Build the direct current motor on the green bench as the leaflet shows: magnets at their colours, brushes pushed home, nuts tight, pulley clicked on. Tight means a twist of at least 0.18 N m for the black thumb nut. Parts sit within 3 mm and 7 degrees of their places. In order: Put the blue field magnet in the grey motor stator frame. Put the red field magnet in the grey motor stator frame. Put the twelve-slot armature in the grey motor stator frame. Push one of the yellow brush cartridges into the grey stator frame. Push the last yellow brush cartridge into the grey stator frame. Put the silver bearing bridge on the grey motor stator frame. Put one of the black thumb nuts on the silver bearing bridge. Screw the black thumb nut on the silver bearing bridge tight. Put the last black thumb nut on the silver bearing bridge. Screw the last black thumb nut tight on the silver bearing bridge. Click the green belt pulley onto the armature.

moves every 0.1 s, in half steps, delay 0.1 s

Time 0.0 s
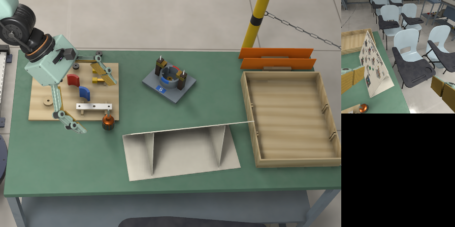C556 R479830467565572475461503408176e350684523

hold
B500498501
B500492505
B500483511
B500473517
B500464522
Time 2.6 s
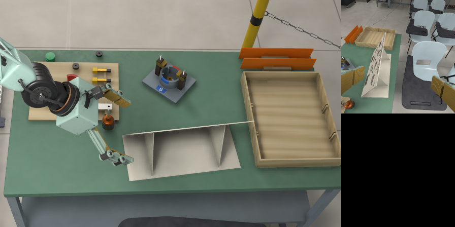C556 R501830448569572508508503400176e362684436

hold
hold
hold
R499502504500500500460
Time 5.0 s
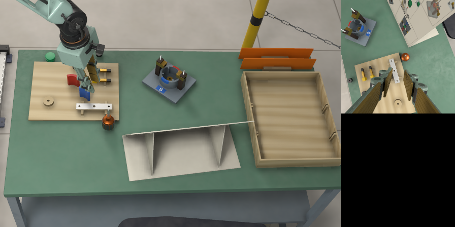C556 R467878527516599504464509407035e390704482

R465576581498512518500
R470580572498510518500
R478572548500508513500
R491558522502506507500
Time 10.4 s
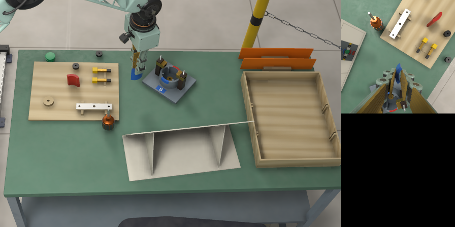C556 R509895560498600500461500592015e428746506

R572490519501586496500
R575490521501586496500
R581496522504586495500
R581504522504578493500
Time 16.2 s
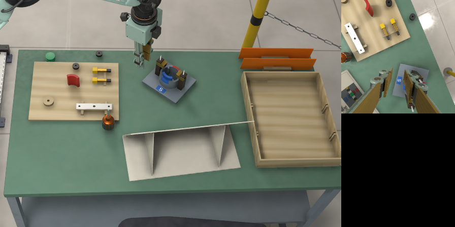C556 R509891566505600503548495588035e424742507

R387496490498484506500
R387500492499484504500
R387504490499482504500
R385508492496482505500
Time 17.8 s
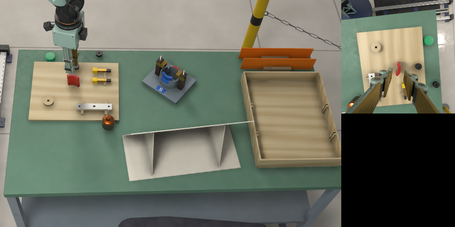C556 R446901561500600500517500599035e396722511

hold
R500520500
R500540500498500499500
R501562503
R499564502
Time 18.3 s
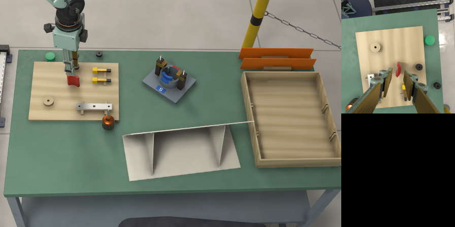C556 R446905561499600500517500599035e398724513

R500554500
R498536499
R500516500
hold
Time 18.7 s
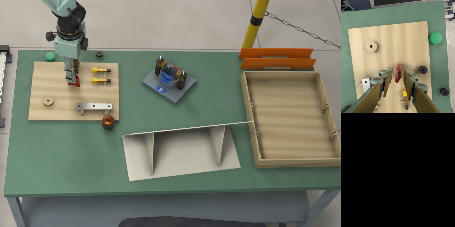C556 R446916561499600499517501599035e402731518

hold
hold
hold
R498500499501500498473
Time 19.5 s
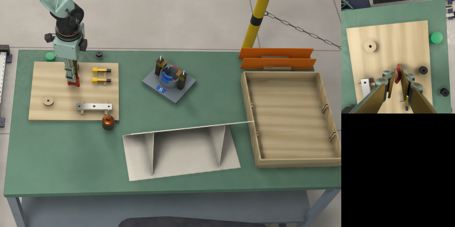C556 R445916561501600500517500599016e402731518

hold
R502496501
R502478501
R500460500
R498450499
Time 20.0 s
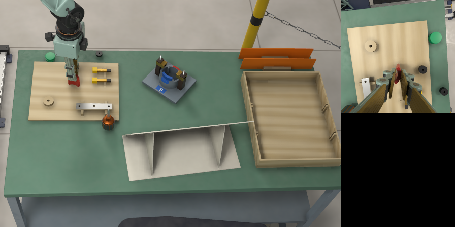C556 R446914561501600500517500599015e401730518

R500454500499500502500
R500472500
hold
R500500500
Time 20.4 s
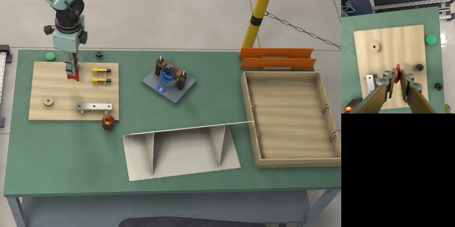C556 R445906561500600500517500599015e398725514

hold
R504498501
R522494505501502498500
R544488508501506498500
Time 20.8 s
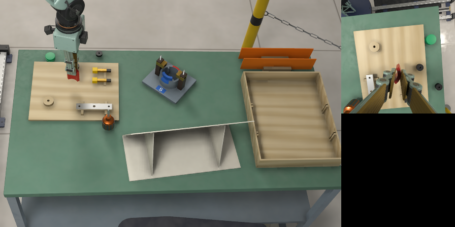C556 R446906561500600500517500599015e398725514

R572474513503510499500
R593466518503512499500
R605458520503512499500
R607458520501512498500
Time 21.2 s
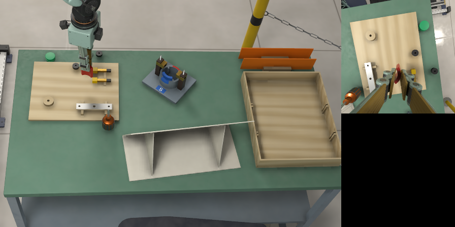C556 R462900564500600500524500597015e403727512

R607458520501514496500
R607458520501514496500
R607460520499514496500
R607462520499514497500
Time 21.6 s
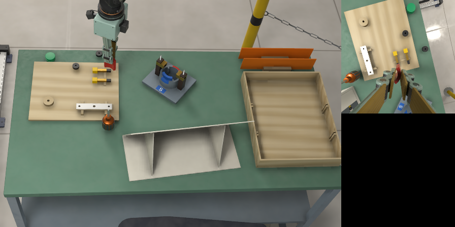C556 R481893568499600500532500595015e411733510

R609464521499514497500
R609466521501514496500
R609470521501514496500
R611474522502514494500
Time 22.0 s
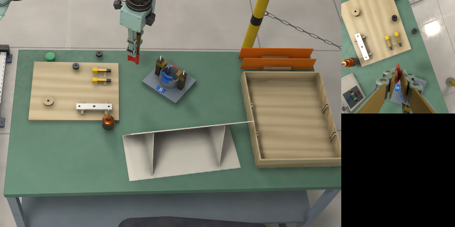C556 R503885572498600499541502591015e421743511

R615482523502512494500
R614490525504512493500
R613508522504512493500
R609528521504510493500
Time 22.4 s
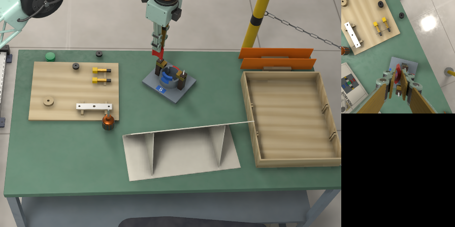C556 R528880576499600499550501586015e433760513

R587560518501508496500
R561584514501506498500
R533582509501504498500
R513560504
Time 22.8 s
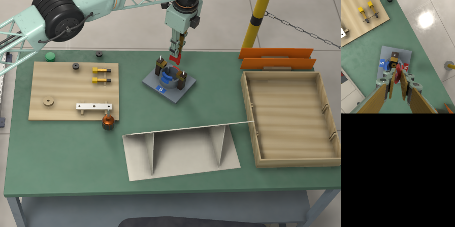C556 R544892579499600499555502584015e446787516

R501530503
hold
R497500501
hold
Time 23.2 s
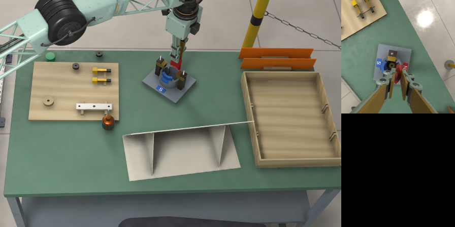C556 R545898579500600500555500583015e447791517

hold
hold
R500512500498500499500
R500522500
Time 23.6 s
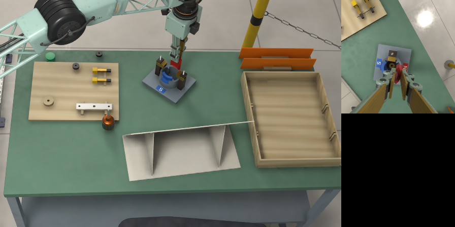C556 R545898579500600500555500583015e447791517

R499528502
R500522500500498500500
R500518500
R501516498
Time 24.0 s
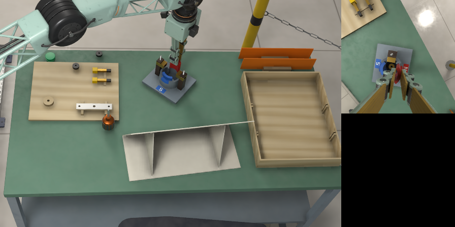C556 R545903579500600499555501584015e448793518

hold
R500500500
hold
hold
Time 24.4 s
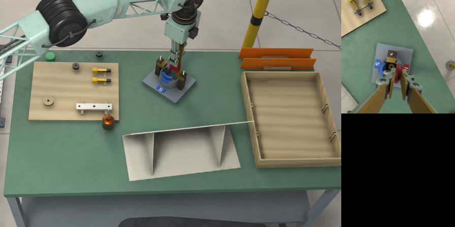C556 R545905579500600499555501584015e448794517

R500500500
hold
R500502500
R500514500
R500528500
R500542500
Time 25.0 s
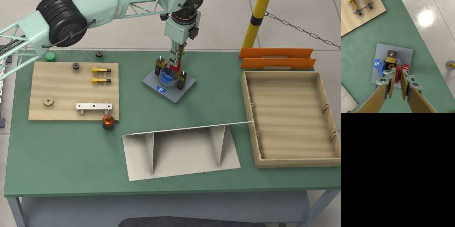C556 R545905579500600499555501584015e448794518

R500542500
R500532500
R500522500
hold
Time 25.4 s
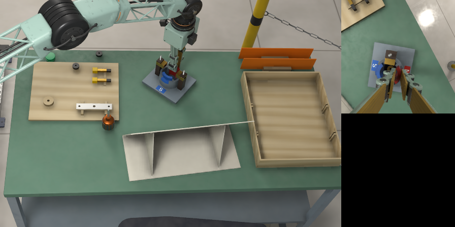C556 R545913579500600499555501584015e449798518

hold
hold
R500504500
R500506500
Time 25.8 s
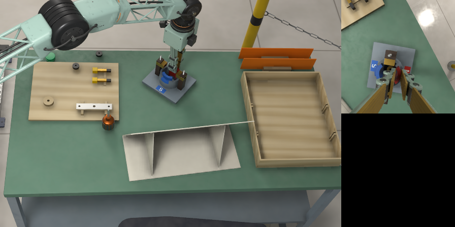C556 R545915579500600499555501584015e449798518

hold
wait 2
R500508500500500500527
hold
hold
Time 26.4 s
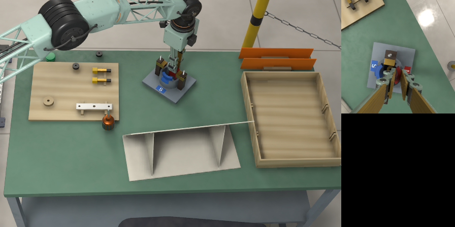C556 R545915579500600499555501584016e449799518

hold
hold
hold
R500492500
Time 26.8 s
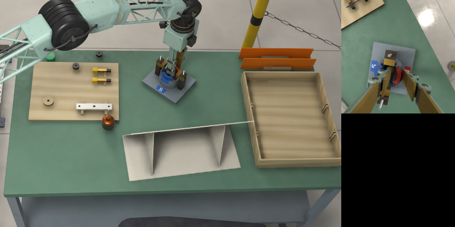C556 R545915579500600499555501584042e449799518

R500472500
R497448497504500501500
R489432488508502507500
R475428468517504514500
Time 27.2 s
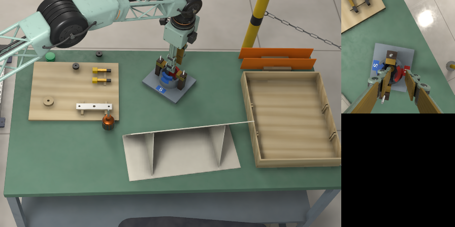C556 R544909579500600501555500584043e448795517

R457434446524508523500
R442436428532512530500
R435442422539514534500
R434450419543518535500
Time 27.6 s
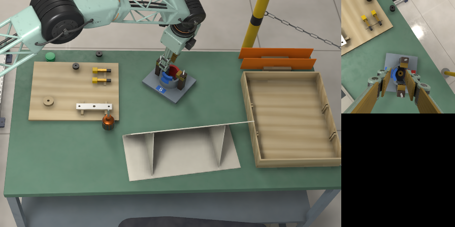C556 R535896568487597518560493579043e448775504

R434454419545522536500
R434458419545528536500
R435462422546532534500
R435464422545538530500
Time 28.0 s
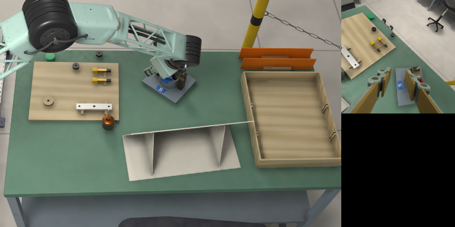C556 R521887552475583550576484564043e447756481

R435468422543542529500
R434470419538544525500
R436474420534546524500
R432476419529550520500
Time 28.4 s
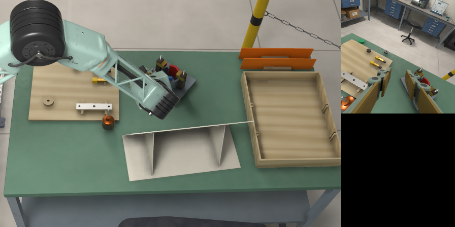C556 R508881536485561577593483532043e444742459

R433480417522552518500
R429484416514552515500
R426490417508550515500
R426500417503546516500
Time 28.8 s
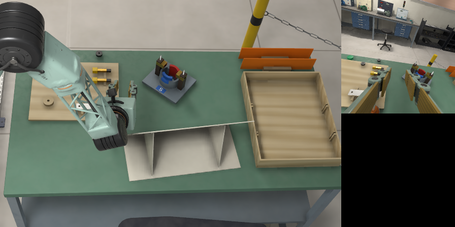C556 R493877519512548587599490491043e436730444

R428514419498542514500
R437536435493536515500
R453566464489528513500
R475580492490516511500
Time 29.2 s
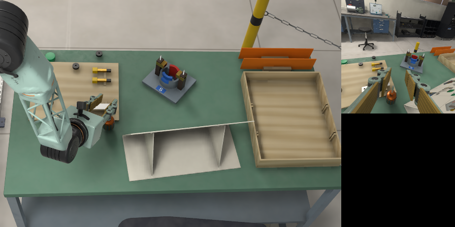C556 R479881504534551579592498461043e429722437

R494570511491506508500
R502542513
R503518509
R501506503497500501500
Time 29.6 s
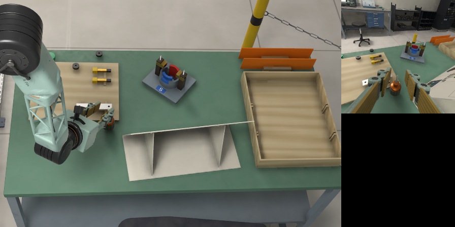C556 R478893506536555576590500457043e435729441

hold
R500500500
hold
hold
